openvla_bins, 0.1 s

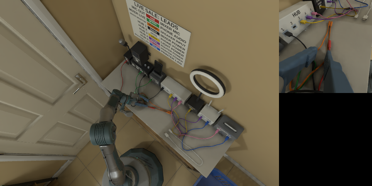R 49 88 1232, 86 27 44, -33 94 8, 24. Base. Camera 2046, -14 -37 -92

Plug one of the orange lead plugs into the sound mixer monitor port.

128 126 124 128 128 128 69 128 128 128
